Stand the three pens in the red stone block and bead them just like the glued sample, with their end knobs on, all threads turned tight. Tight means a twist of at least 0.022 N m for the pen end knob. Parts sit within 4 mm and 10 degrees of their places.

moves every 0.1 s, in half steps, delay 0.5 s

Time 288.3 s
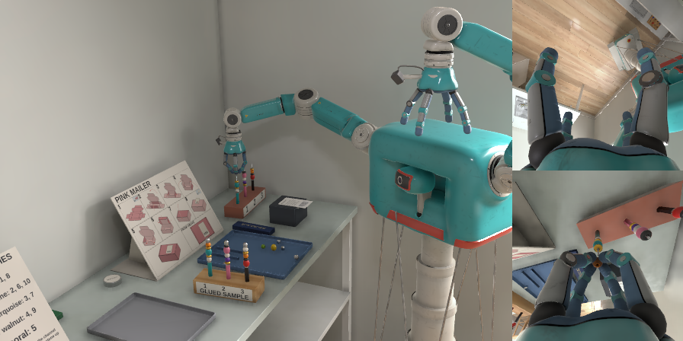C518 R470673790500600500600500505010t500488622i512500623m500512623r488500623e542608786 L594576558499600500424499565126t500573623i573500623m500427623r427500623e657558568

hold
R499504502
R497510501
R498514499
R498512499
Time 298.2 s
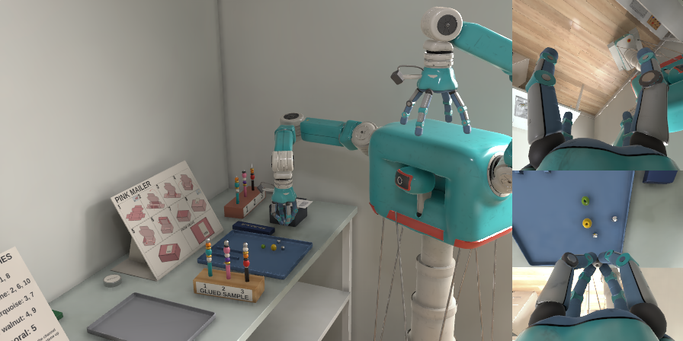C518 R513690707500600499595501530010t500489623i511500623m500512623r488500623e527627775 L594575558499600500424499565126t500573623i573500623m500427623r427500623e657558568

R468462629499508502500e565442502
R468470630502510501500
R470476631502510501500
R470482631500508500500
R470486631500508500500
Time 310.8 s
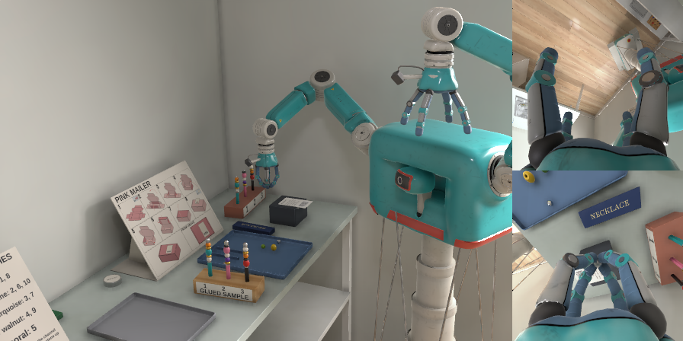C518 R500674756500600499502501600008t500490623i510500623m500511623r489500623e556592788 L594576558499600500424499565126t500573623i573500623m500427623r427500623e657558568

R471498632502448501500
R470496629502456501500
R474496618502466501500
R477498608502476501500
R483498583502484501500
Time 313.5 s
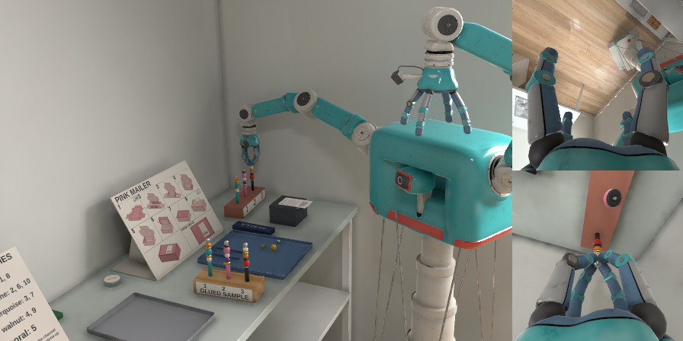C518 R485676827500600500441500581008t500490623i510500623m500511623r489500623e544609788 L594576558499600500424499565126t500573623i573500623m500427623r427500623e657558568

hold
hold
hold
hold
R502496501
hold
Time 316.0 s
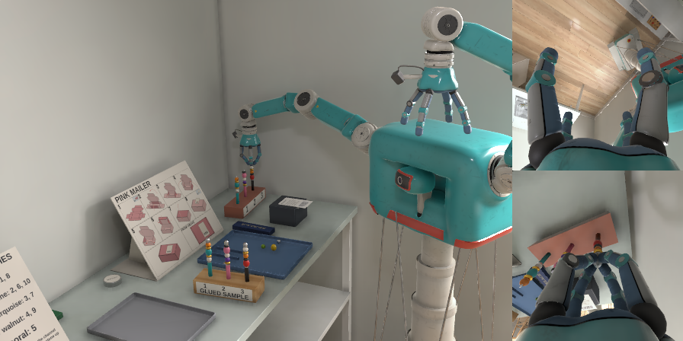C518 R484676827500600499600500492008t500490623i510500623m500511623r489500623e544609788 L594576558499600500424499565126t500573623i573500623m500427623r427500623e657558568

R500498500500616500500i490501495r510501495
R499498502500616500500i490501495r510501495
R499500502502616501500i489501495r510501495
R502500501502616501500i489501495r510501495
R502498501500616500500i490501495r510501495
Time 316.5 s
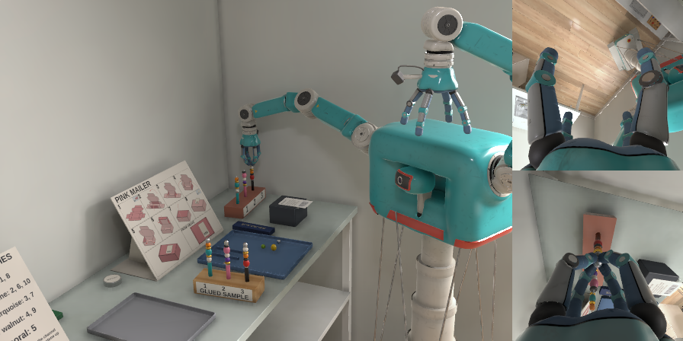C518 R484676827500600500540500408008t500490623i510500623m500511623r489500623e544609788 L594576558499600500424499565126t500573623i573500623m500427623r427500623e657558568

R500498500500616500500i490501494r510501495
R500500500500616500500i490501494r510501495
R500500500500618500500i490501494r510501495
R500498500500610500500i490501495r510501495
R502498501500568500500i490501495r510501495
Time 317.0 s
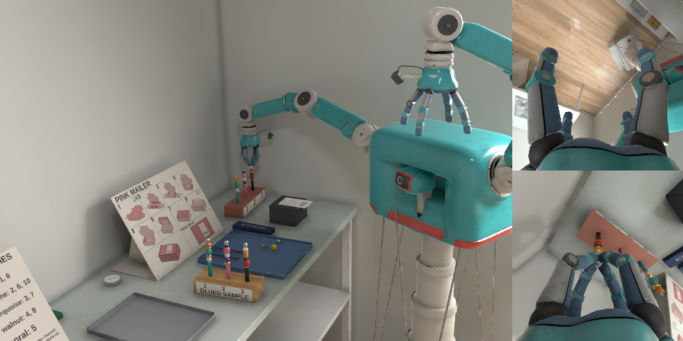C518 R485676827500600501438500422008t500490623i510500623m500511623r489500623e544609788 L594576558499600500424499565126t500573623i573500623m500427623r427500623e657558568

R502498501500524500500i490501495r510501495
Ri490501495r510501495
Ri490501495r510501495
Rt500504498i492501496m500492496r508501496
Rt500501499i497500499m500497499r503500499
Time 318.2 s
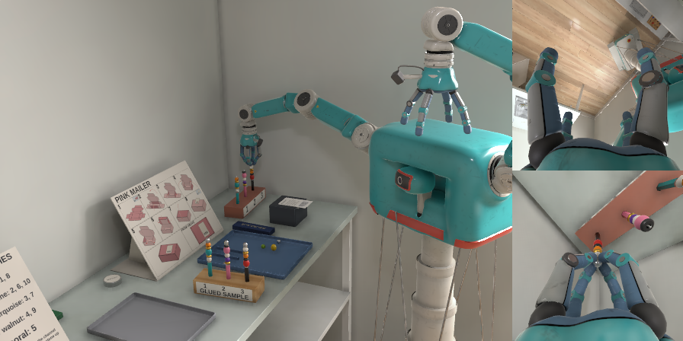C518 R485676827501600500403501525010t500489623i511500623m500512623r488500623e544609788 L594576558499600500424499565126t500573623i573500623m500427623r427500623e657558568

R502496501498382499500i501500500
R502498501500382500500
R502498501500382500500
R502498501500382500500
R502498501498380499500
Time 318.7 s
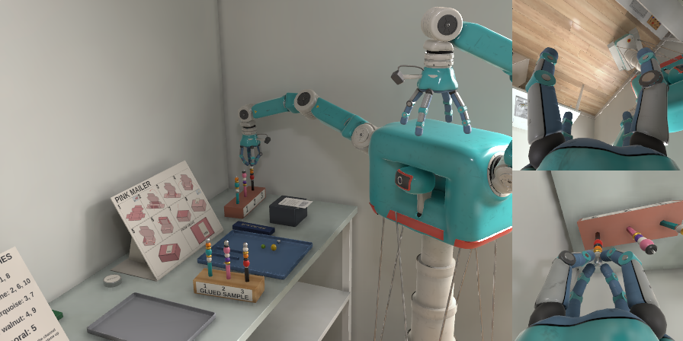C518 R485676827500600500405500467017t500485623i515500623m500515623r485500623e544609789 L594576558499600500424499565126t500573623i573500623m500427623r427500623e657558568

R499498502498380499500
R500498500500382500500
R502498501500382500500
R502496501500382500500
R502498501498382499500
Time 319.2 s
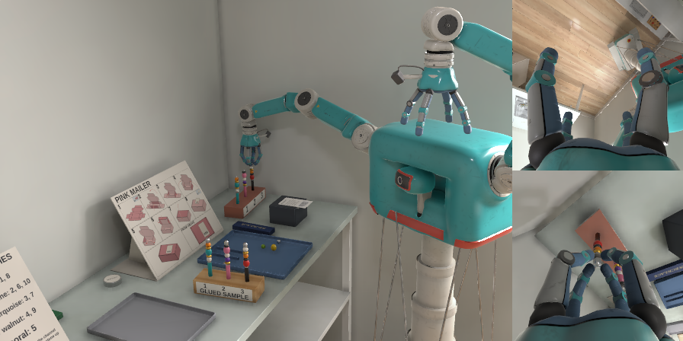C518 R485676827500600500486500401018t500484623i515500623m500515623r485500623e545609789 L594576558499600500424499565126t500573623i573500623m500427623r427500623e657558568

R500498500498382499500
R500498500498382499500
R501498503500380500500
R501498503499380502500
R500498500498382499500
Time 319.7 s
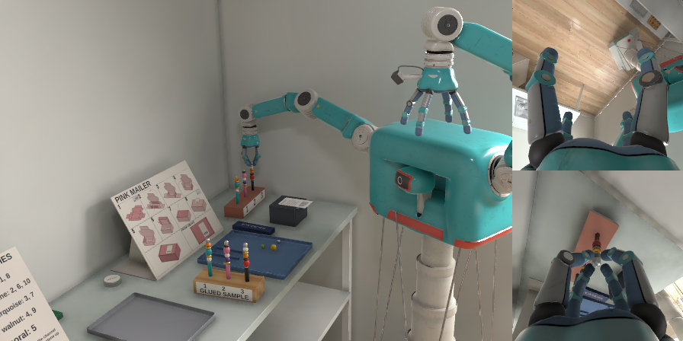C518 R485676827500600500582500443018t500484623i516500623m500515623r485500623e545609789 L594576558499600500424499565126t500573623i573500623m500427623r427500623e657558568

R500498500498382499500
R502498501500382500500
R502496501500382500500
R502496501498382499500
R500500500498382499500
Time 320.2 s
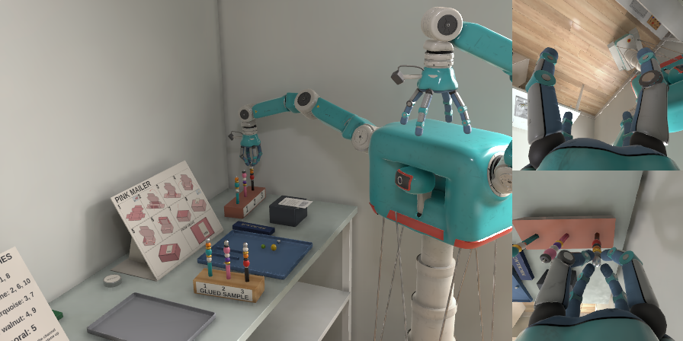C518 R485676827500600500588500548018t500484623i516500623m500515623r485500623e545609789 L594576558499600500424499565126t500573623i573500623m500427623r427500623e657558568

R500500500498380499500
R502498501500388500500t500505500i496500500m500496500r505500500
R502496501500424500500i495500500m500495500r506500500
R500496500500472500500t500505500i495500500m500495500
R500498500500538500500t500505500i494500500m500494500r506500500
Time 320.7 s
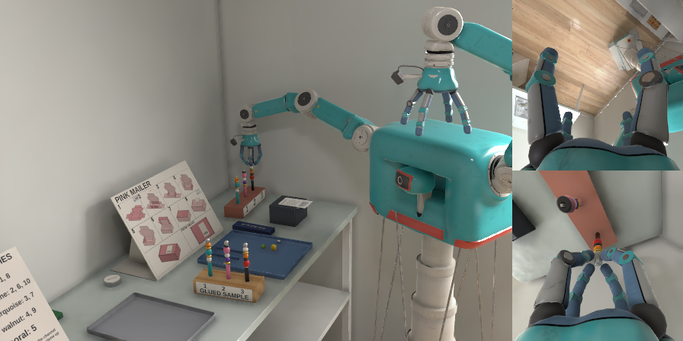C518 R485676827500600500498500600018t500484623i516500623m500515623r485500623e544609789 L594576558499600500424499565126t500573623i573500623m500427623r427500623e657558568

R500500500500592500500t500502499i496500498m500497498r504500498
R502500501500616500500t500505497i492500495m500492495r509500495
R502500501500620500500t500509494i487500491m500487491r514500491
R501498503502620501500i486500492m500486492
R500498500502620501500m500487493
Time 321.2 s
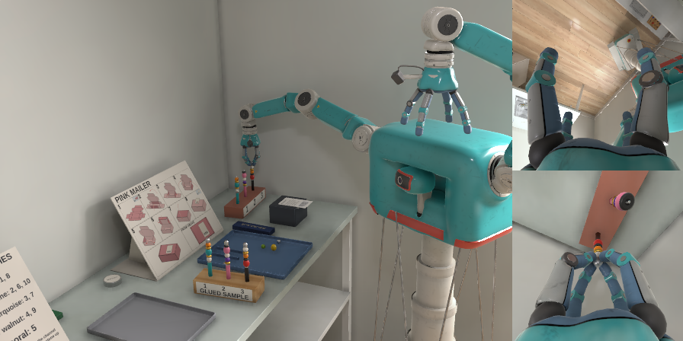C518 R485676827500600500429500570011t500488624i513500624m500512624r488500624e545609789 L594575558499600500424499565126t500573623i573500623m500427623r427500623e657558568

R500496500502620501500i487500493
R500496500502620501500
R501498503502620501500
R502498501499622502500
R502498501499622502500
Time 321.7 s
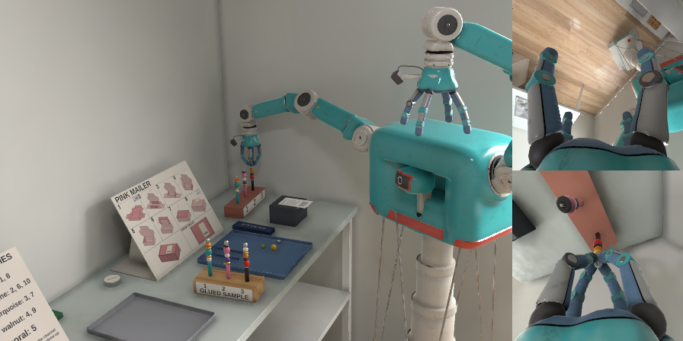C518 R485677827500600500520500598008t500490623i511500623m500511623r490500623e544610789 L594575558499600500424499565126t500573623i573500623m500427623r427500623e657558568

R500498500502620501500
R500498500502620501500
R500496500500620500500
R502496501500620500500
R500498500500620500500
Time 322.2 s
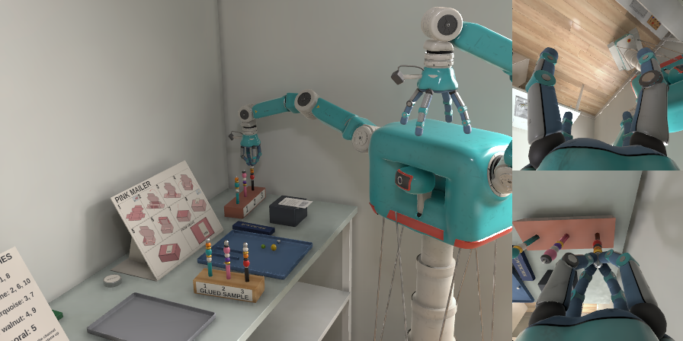C518 R485676827500600500597500525008t500490623i511500623m500511623r490500623e545609789 L594576558499600500424499565126t500573623i573500623m500427623r427500623e657558568

R502498501502620501500
R502498501502620501500
R502498501500620500500
R500498500500622500500
R500498500500622500500
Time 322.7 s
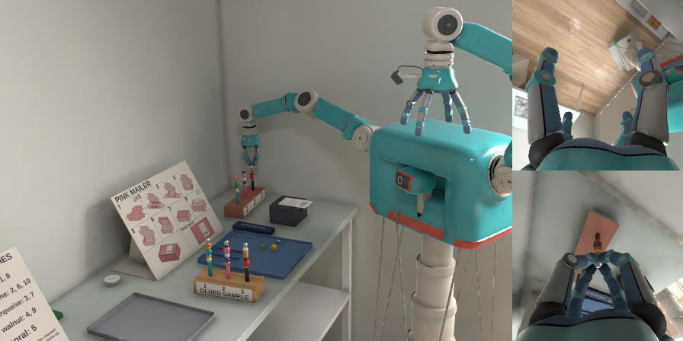C518 R485676827500600500565500424008t500490623i511500623m500511623r490500623e545609789 L594576558499600500424499565126t500573623i573500623m500427623r427500623e657558568

R502498501500620500500
R502498501500620500500
R500498500502620501500
R500498500502620501500
R500496500500612500500
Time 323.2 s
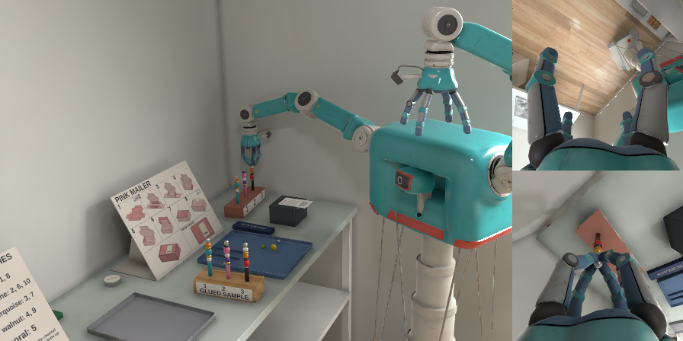C518 R485676827500600500460500408008t500490623i511500623m500511623r490500623e545609789 L594575558499600500424499565126t500573623i573500623m500427623r427500623e657558568

R502496501500572500500
hold
hold
hold
R499498502t500507496i490500495m500491495r510500494
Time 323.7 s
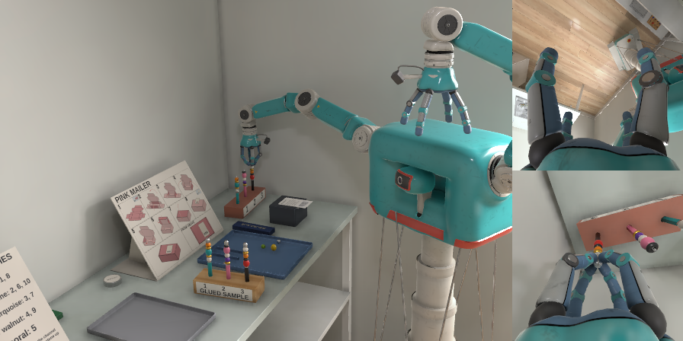C518 R485677827500600501400500495008t500490623i511500623m500511623r490500623e545609789 L594575558499600500424499565126t500573623i573500623m500427623r427500623e657558568

R499498502500496500500t500502499i497500499m500497499r503500499
R500498500500494500500t500499500i501500500m500501500r499500500
R503498499500488500500t500498500i502500500m500502500r498500500
R502498501500448500500t500497500i503500500m500503500r497500500
R502498501498406499500t500497500
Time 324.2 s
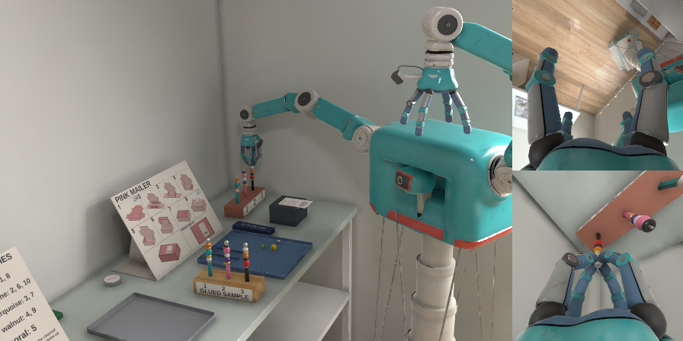C518 R485676827500600500404500527008t500490623i511500623m500511623r490500623e545609789 L594575558499600500424499565126t500573623i573500623m500427623r427500623e657558568

R500498500498386499500i502500500m500502500r498500500
R500498500498382499500r497500500
R500498500500382500500t500499500
R502498501500382500500m500501500
R502496501498382499500
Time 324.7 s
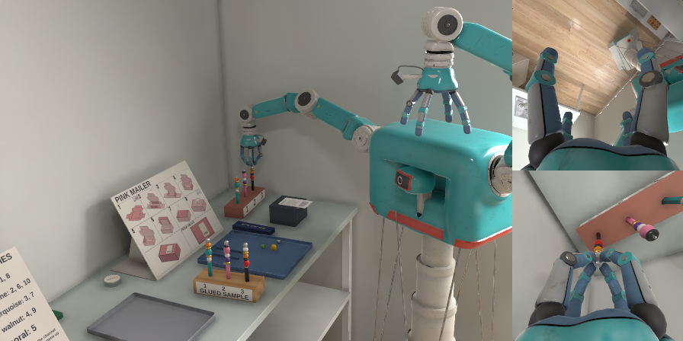C518 R485676827500600501400500499013t500487623i514500623m500514623r487500623e545609789 L594576558499600500424499565126t500573623i573500623m500427623r427500623e657558568

R500498500498382499500
R499498502500380500500
R501498503500380500500
R502496501498382499500
R502498501498382499500
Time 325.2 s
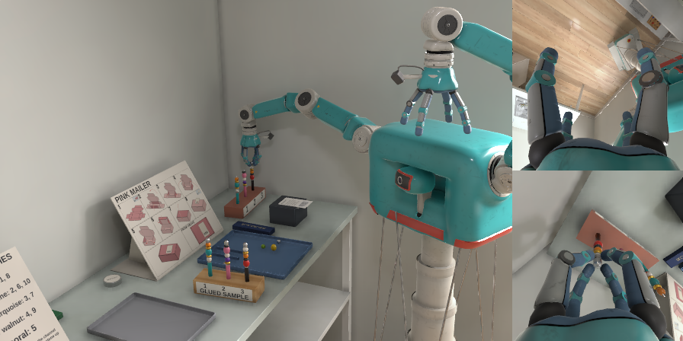C518 R485676827500600501455501411017t500485623i515500623m500515623r484500623e545609789 L594576558499600500424499565126t500573623i573500623m500427623r427500623e657558568

R500498500500382500500
R500498500500382500500
R502498501498382499500
R502498501498382499500
R500498500498380499500
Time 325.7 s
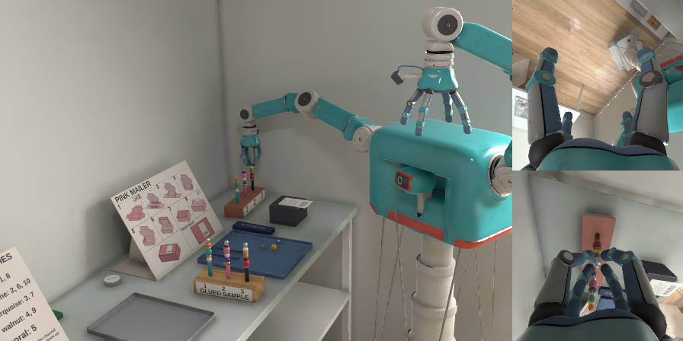C518 R485676827500600500559500419018t500485623i515500623m500516623r484500623e545609789 L594576558499600500424499565126t500573623i573500623m500427623r427500623e657558568

R500496500498380499500
R502498501498382499500
R502498501499382502500
R500498500499382502500
R500496500500382500500
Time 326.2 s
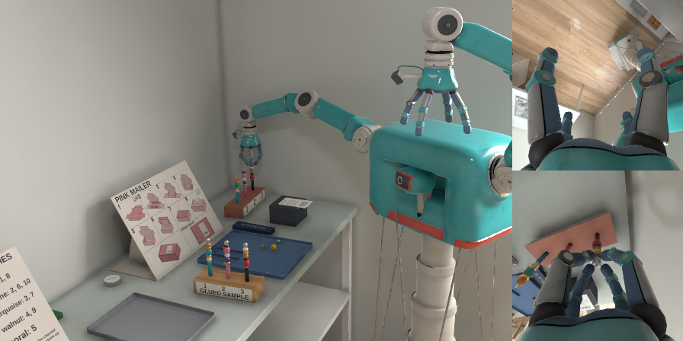C518 R485676827500600500599500516018t500485623i515500623m500516623r484500623e545610789 L594575558499600500424499565126t500573623i573500623m500427623r427500623e657558568

R500498500498382499500
R501498503498382499500
R501498503500382500500
R502498501500388500500t500504500i496500500m500496500r505500500
R500498500500424500500t500505500i495500500m500495500r506500500
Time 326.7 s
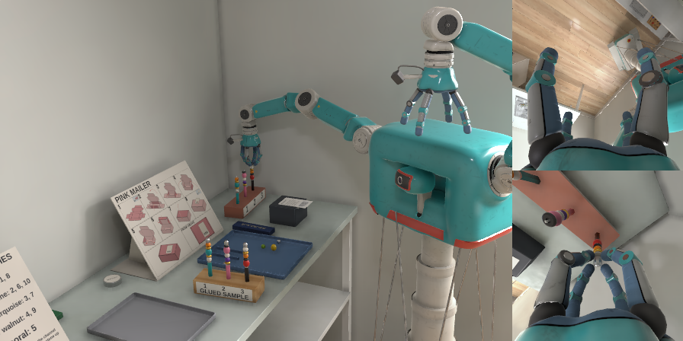C518 R485676827500600500530500595018t500485623i515500623m500516623r484500623e545609789 L594575558499600500424499565126t500573623i573500623m500427623r427500623e657558568

R500498500500472500500t500505500i495500500
R500498500500538500500t500505500i494500500m500495500r506500500
R502498501500592500500t500502499i497500498m500497498r504500498
R502498501500614500500t500505497i492500495m500492495r509500495
R502500501500620500500t500508494i487500492m500487492r514500491
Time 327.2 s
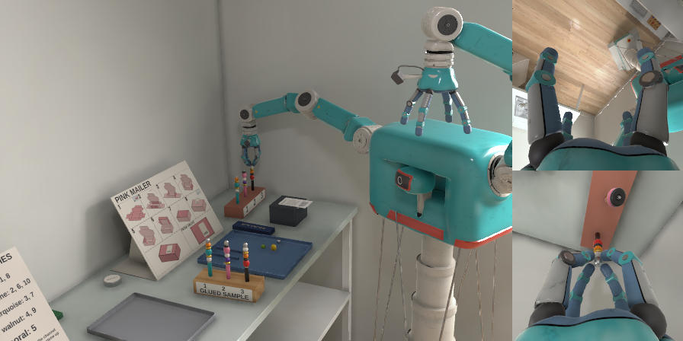C518 R485676827500600500433500574015t500486623i514500623m500514623r486500624e545610789 L594576558499600500424499565126t500573623i573500623m500427623r427500623e657558568

R500498500500620500500t500509495i486500492m500487493
R500496500502620501500
R502496501502620501500
R502496501500620500500
R500498500500620500500
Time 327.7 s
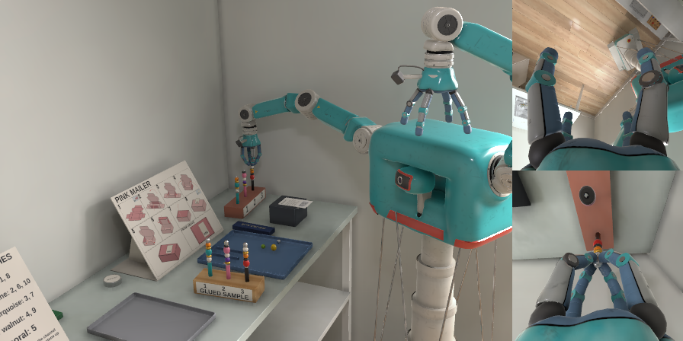C518 R485676827500600500486500599009t500489623i511500623m500511623r489500624e545610789 L594576558499600500424499565126t500573623i573500623m500427623r427500623e657558568

R500498500502622501500
R502498501502622501500
R502498501500620500500
R501498503500620500500
R500498500502620501500
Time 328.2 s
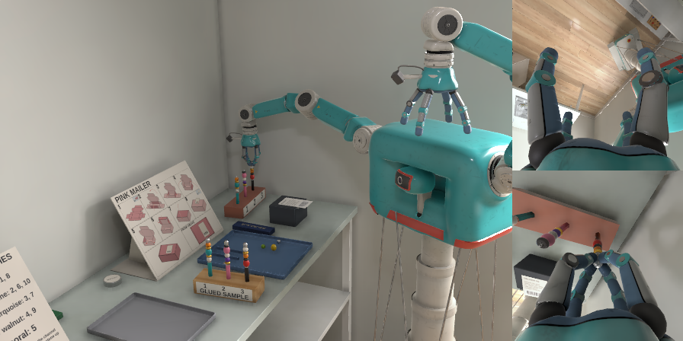C518 R485676827500600499583500556008t500490623i511500623m500511622r490500623e545610789 L594575558499600500424499565126t500573623i573500623m500427623r427500623e657558568

R500498500502620501500
R502498501500620500500
R502498501500620500500
R500498500500620500500
R500496500502622501500
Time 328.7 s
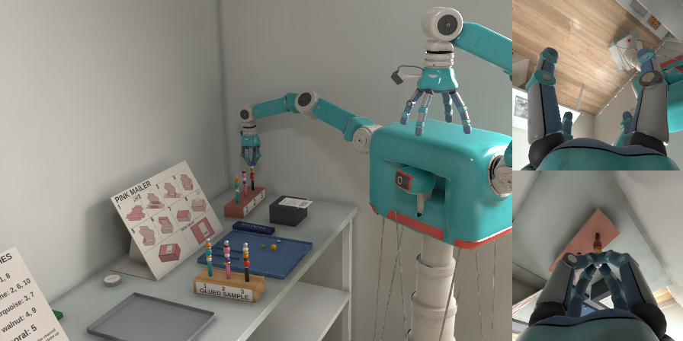C518 R485677827500600500586500450008t500490623i511500623m500511622r490500623e545610789 L594575558499600500424499565126t500573623i573500623m500427623r427500623e657558568

R500498500502622501500
R502498501500620500500
R502498501500620500500
R502498501500620500500
R500498500500620500500
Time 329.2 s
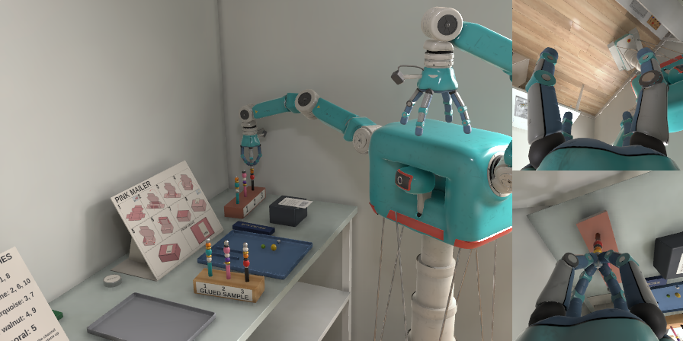C518 R485677827500600500493500400008t500490623i511500623m500511622r490500623e545609789 L594575558499600500424499565126t500573623i573500623m500427623r427500623e657558568

R500496500502620501500
R500496500502612501500
R502498501500572500500
hold
hold
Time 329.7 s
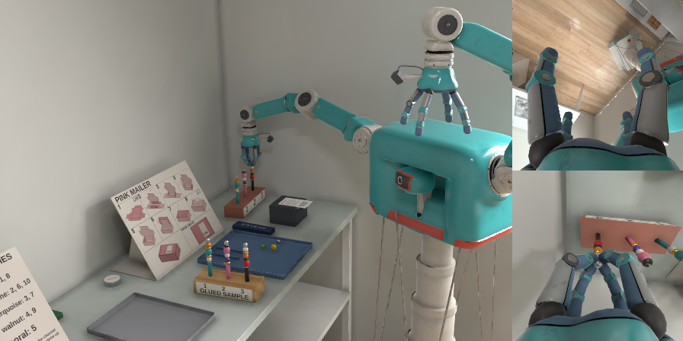C518 R485677827500600500407500463008t500490623i511500623m500511622r490500623e545609789 L594575558499600500424499565126t500573623i573500623m500427623r427500623e657558568

hold
R500496500500498500500t500504498i493500497m500494497r506500497
R500496500500496500500t500501500i499500500m500499500r501500500
R500498500500496500500t500498500i502500500m500501500r499500500
R502498501500488500500t500497500i503500500m500503500r498500500
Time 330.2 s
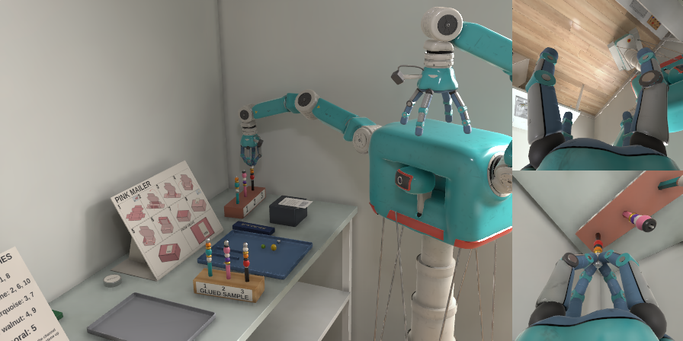C518 R485677827500600500404500527008t500490623i511500623m500511622r490500623e545610789 L594575558499600500424499565126t500573623i573500623m500427623r427500623e657558568

R502498501500448500500t500497499i503500499m500503499r497500499
R502498501500406500500
R500498500498386499500t500498500m500501500r497500500
R499498502498382499500
R499498502498382499500m500501501
R502498501500382500500
